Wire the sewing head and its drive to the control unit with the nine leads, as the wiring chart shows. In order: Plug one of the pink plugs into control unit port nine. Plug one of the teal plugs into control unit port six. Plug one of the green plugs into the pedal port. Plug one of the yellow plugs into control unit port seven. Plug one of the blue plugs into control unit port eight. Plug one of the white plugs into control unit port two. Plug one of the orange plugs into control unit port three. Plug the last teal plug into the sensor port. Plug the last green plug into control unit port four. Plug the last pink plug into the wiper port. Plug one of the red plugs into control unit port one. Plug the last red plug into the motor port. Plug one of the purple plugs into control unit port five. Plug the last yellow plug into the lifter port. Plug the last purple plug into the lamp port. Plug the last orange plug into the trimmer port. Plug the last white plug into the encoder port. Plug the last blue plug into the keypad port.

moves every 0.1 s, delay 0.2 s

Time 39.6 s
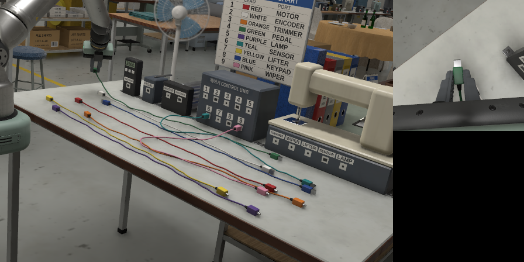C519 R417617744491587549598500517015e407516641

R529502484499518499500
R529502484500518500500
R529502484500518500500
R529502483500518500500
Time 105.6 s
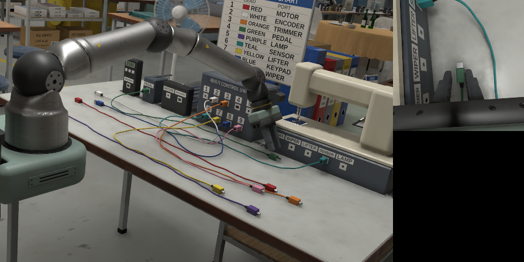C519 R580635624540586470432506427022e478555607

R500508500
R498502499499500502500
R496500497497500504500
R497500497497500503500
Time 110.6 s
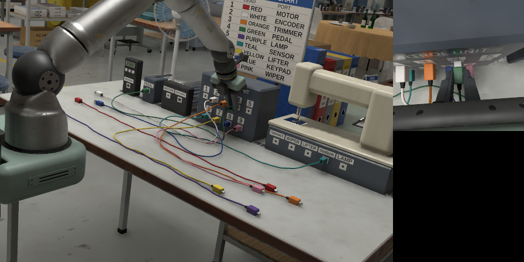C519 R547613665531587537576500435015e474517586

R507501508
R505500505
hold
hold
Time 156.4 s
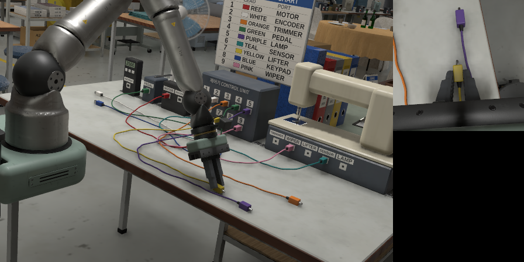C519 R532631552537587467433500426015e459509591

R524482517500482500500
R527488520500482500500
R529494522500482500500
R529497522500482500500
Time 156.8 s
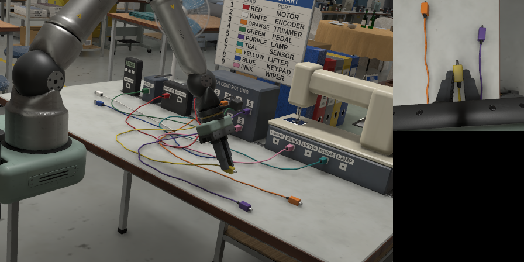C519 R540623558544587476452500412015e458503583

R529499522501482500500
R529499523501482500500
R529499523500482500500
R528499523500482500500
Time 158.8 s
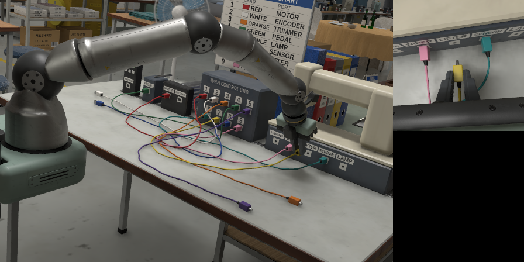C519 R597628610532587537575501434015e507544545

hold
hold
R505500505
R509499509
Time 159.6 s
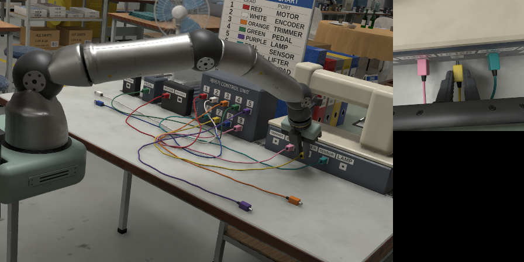C519 R601630616532587538576500435015e509550550

R507501507
R507501508
R507501508
hold
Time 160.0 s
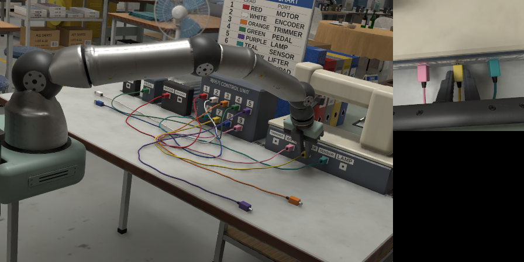C519 R603629618531587537576500436015e509554553

R506501506
hold
hold
R502501503501500499500
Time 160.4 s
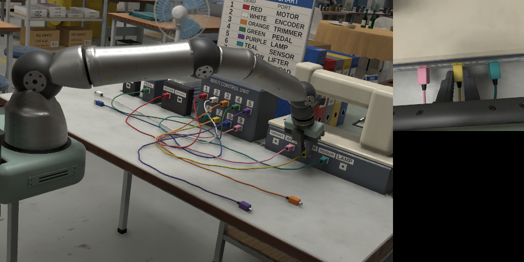C519 R603629618531588537576500436015e509555554

R499500499500500500500
R498500499
hold
hold
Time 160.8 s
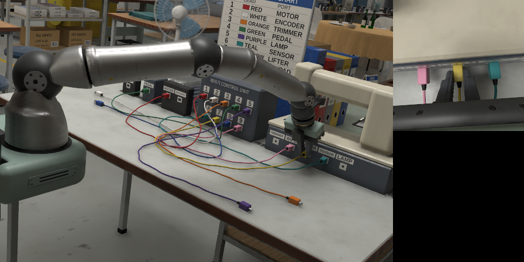C519 R603629618531587537576500435015e509553553

R500500500500500500500
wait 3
R500500500500500500515
hold
hold
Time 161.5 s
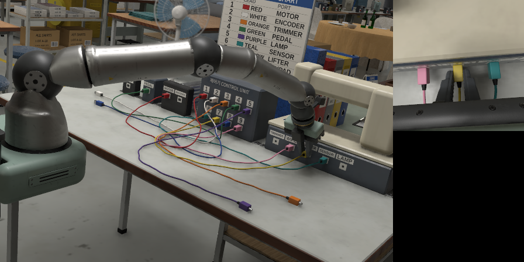C519 R603629618531587537576500435030e509554553

hold
R499499499
R495490494500501501500
R489479487500503501500
R485476480500508500500
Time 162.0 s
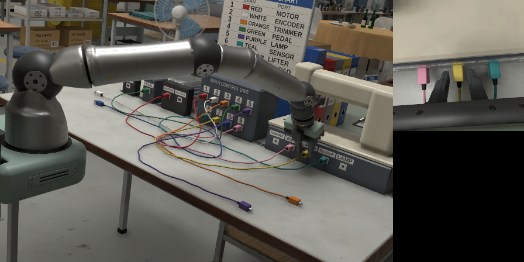C519 R602628617531588537576501435030e508551552

R482482475501514499500
R480489472501517499500
R479494470500517499500
R479498469500517499500
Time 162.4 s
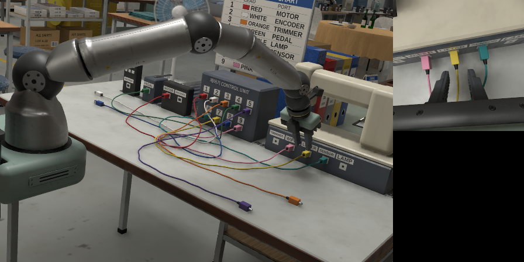C519 R595620606539587532562501422030e502531546

R479500469501517499500
R480500469500517499500
R479501469500517500500
R479501469500518500500
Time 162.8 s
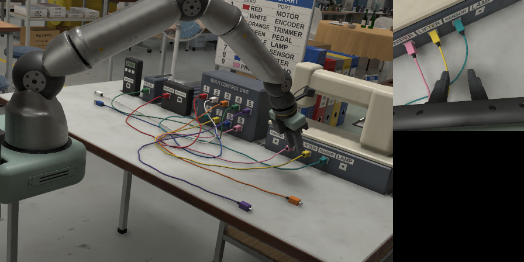C519 R587619591547586521540500408030e492516548

R479501468500518499500
R478502469500517499500
R478502468499517499500
R479501469499518499500
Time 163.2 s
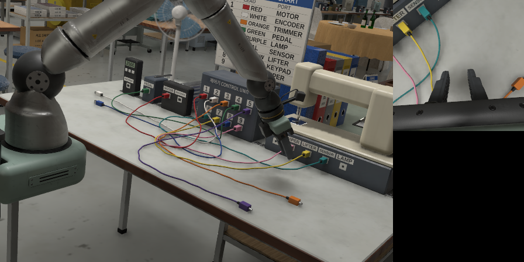C519 R579620579552585510517501401030e483508555

R479501470499518499500
R478501468499517499500
R478501468499517499500
R478501468499518499500
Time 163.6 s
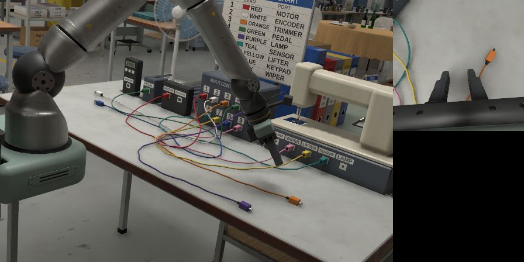C519 R570620564554584495490501401030e475505565

R478501469499518499500
R477502469499517499500
R477502469499517499500
R477503469499518499500
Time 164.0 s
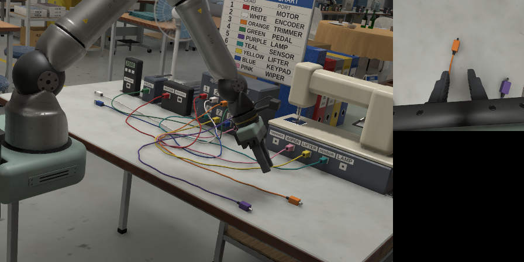C519 R561620549552583480463501407030e470504574

R477505469498518499500
R481510474498516499500
R485515481499514499500
R491512489499510500500
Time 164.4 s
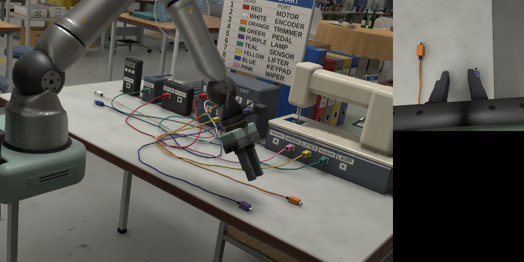C519 R550623534546581464438500422030e469508581

R497504496
hold
hold
R500515500
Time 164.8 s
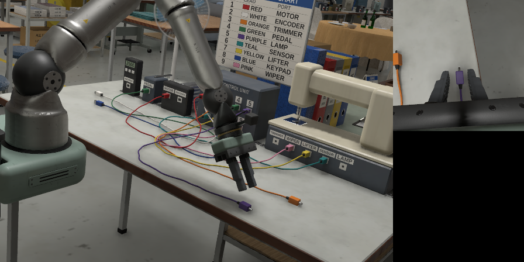C519 R548626531543581460431500427030e470512585

R500528499
R501528499
R500519500500500500492
R499511500
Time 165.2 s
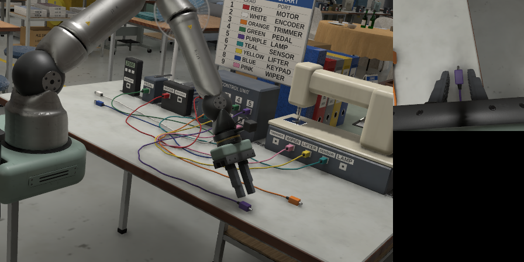C519 R548635530542581459431500427030e475518586

R500505500
hold
hold
R500500501500499500478
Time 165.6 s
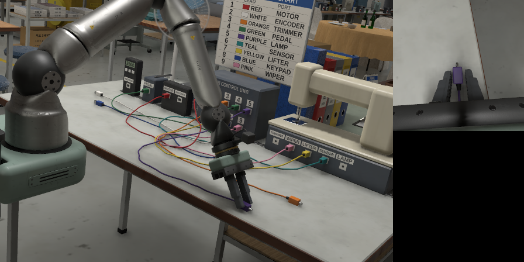C519 R548638530542581459431500428022e477520587

hold
R500500500
hold
hold
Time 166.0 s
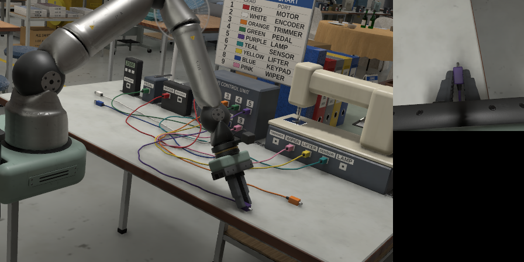C519 R548638531543581460432500427015e477520587

hold
R501486501500497500500
R503472502499493501500
R509468506498488502500
R518473512497484503500
R525481517496483503500
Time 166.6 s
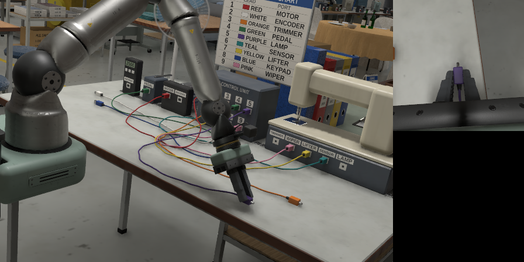C519 R550628532546581463440498420015e472512583

R529488521496483502500
R531494523496482502500
R531498522496482501500
R532500522496482501500
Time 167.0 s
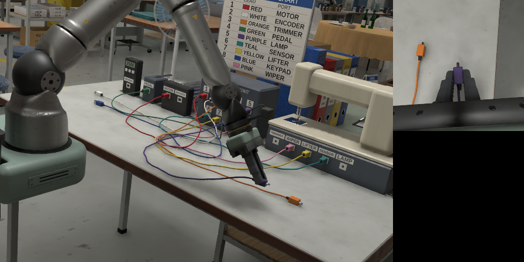C519 R562622542551581471464490407015e473509578

R532500523496482501500
R531499523496483501500
R531500523496483500500
R531500523496482500500
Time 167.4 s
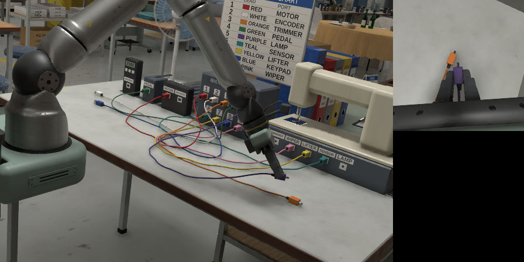C519 R576622552557580480490483402015e479512574

R531500523496482500500
R531500523496482499500
R531500523496482499500
R531499523496482499500
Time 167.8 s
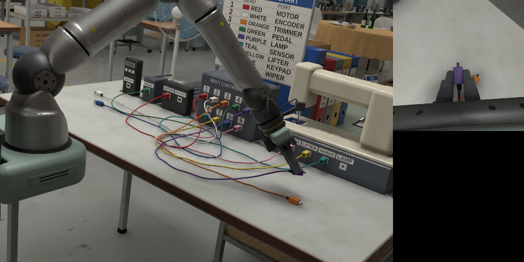C519 R587622562561579490514477404015e486516567

R530500523496482499500
R530500523496482498500
R531500523496482498500e520521474
R530502524496482498500e520525473
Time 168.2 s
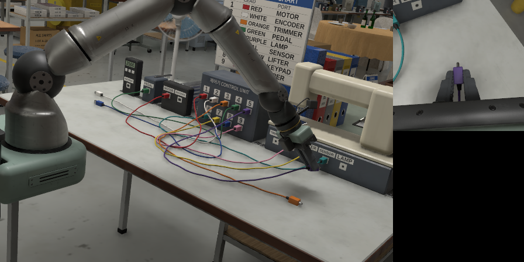C519 R602622574563577503542470414015e494522558

R530504524497483497500e520530475
R528508524497483497500e520535478
R527512523497483497500e519540482
R522516521498486497500
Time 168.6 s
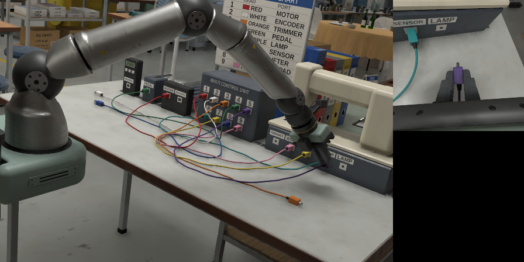C519 R614623584564576514559464428015e504536548

R516519517499491498500
R509514511
R503505504500499499500
hold
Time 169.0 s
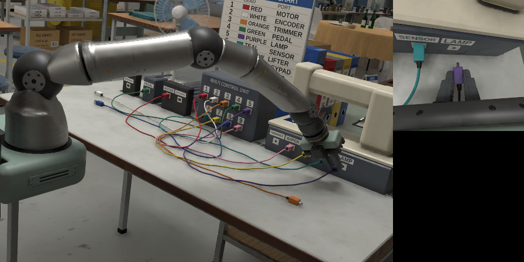C519 R622630593563574523570460441015e509551546

hold
hold
hold
R504499506
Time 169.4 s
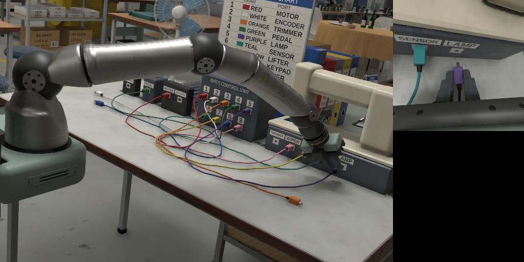C519 R622631593563574524569459441015e509551546

R508498511500500501500
R508499511
R508499507
R506500506
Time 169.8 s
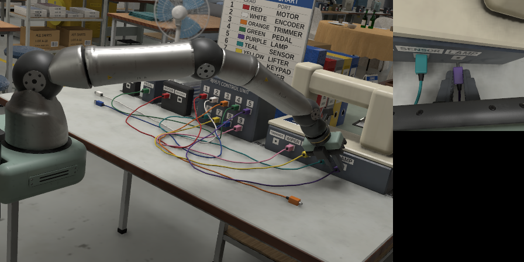C519 R625630597562574523570460441015e510555549

R505501506
R506501507500500499500
R507501508
R507501508
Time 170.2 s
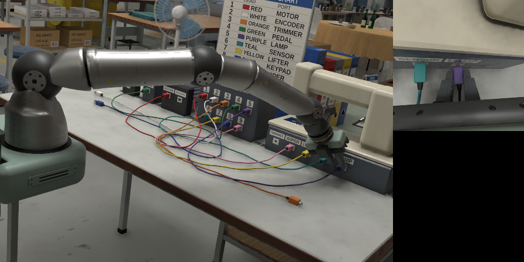C519 R627630599562575523570460441015e510559551

hold
hold
R502500503
R499500500500500500500
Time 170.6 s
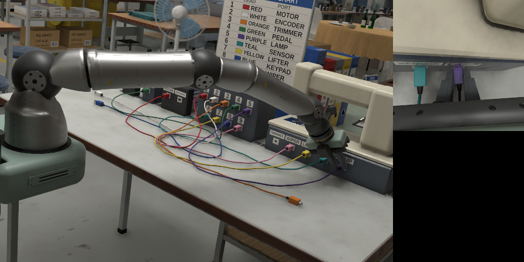C519 R627630599562575523570460441015e510561552

R499500499
hold
hold
R498501500500500500515
hold
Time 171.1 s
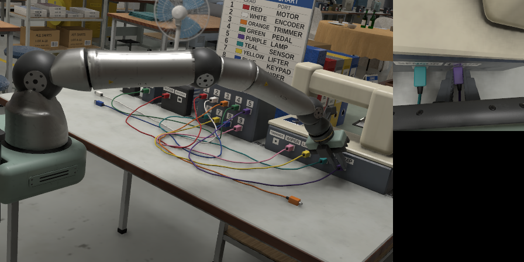C519 R627630599563575523570460441015e510560552

hold
hold
R496494498500500501500
R487484494500502501500
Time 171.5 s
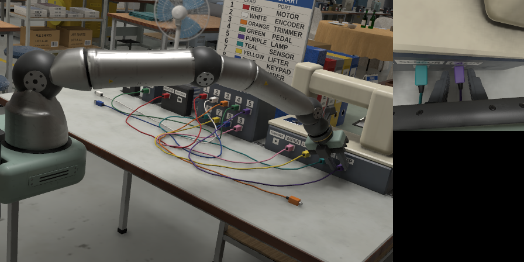C519 R626630599563575523570460441030e510559552

R480480490501507501500
R479485486502512503500
R481491484503516504500
R482494482503517504500
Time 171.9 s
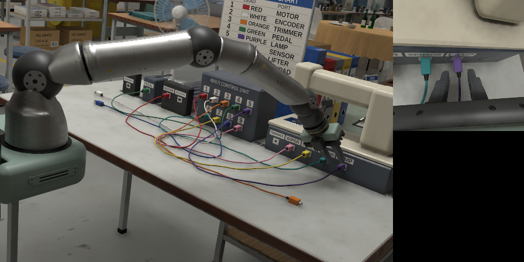C519 R619623595563576517564462433030e506543551

R482496481503517504500
R483497480504518504500
R483498480504517504500
R482499480503517503500
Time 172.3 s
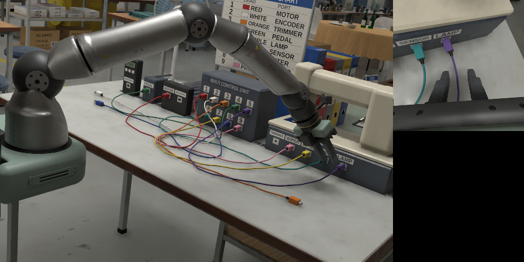C519 R611621584561579504543471415030e501532556

R482500479503517503500
R483500480504517502500
R484500478504518502500
R483500480504517502500e493490503
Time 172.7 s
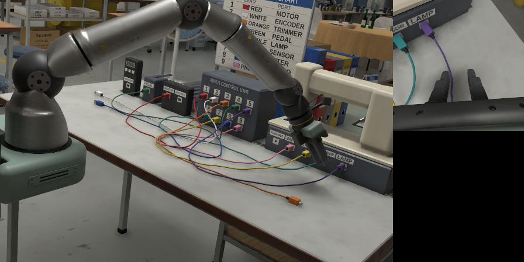C519 R604621576558581494523477406030e496526560

R482500480505517501500
R482501479505517501500
R483500481504517501500
R483501479504517501500
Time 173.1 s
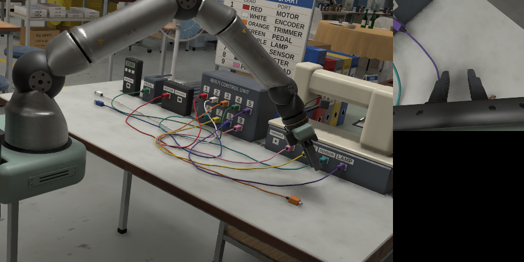C519 R597621567553583486498484401030e492521561

R482501480505517501500
R482501480505517500500
R483502480505517499500
R483503480505517499500
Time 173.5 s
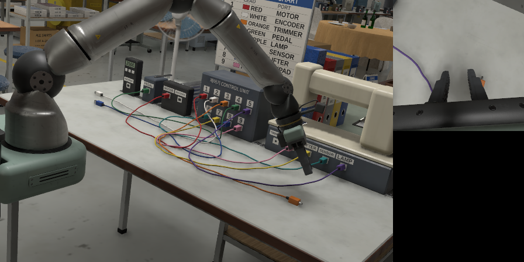C519 R590621557547585478472491404030e489518563

R484507481504517499500
R487512486504517499500
R492512492503513499500
R496507495501506500500
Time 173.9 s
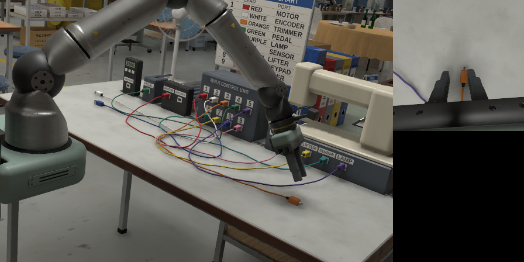C519 R583625548542586472446499416030e488517565

hold
R500500501500500500500
hold
R501507500500501500500
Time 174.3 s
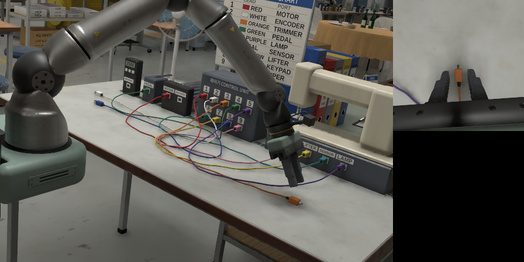C519 R582626548541587471443500418030e488518566

R501521500500502500500
R501528500500502500500
R501524500
R501516500500501500492
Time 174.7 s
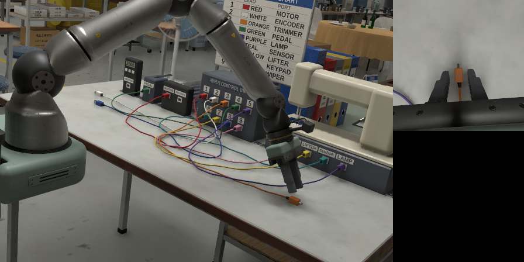C519 R583635548540587470441500419030e491523568

R500508500
R500503500
hold
hold
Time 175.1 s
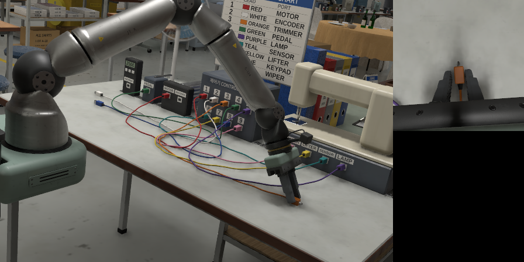C519 R583638548540587470440500420022e493526569

R500499500500500500478
hold
hold
hold
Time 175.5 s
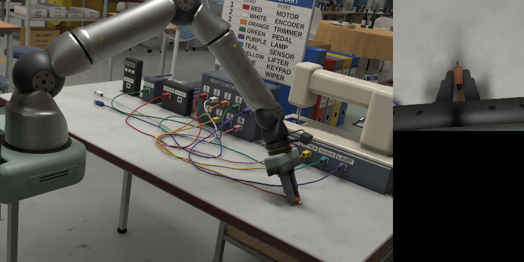C519 R583638548540587470440500420015e493526569

R500486500500496500500
R500472503500492500500
R499467512501488500500
R499471523500484500500
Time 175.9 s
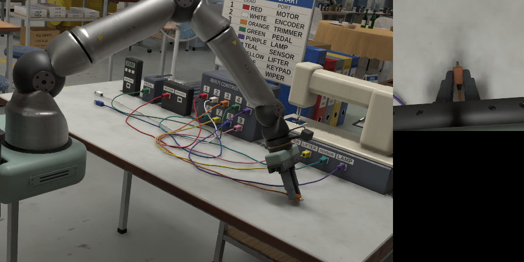C519 R583632548542587473445500416015e491521567

R499478531500482500500
R498486536500482500500
R497492538500483500500
R497495541500483500500
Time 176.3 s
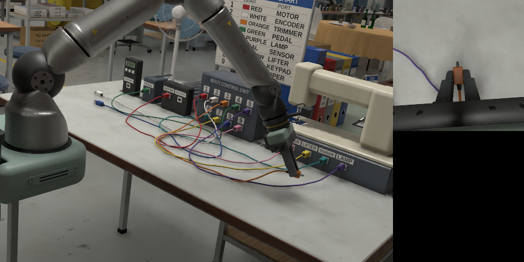C519 R581622563548587486472500404015e485513563

R497497541501482500500
R496497540501482500500
R496497540500482500500e501498491
R496497541500482500500e503500491
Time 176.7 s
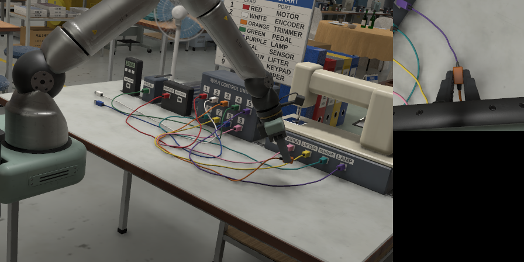C519 R579620579550587498496500400015e483511562

R497497540500482500500
R496497540501482500500
R496497540501483500500
R496497540500483500500
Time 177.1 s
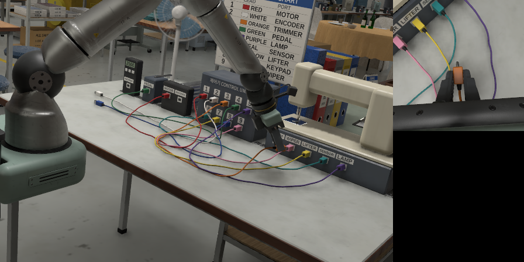C519 R576619597549587512524500403015e485511559

R495497541500482500500
R495497540500482500500
R496496539500482500500
R496500537500482501500
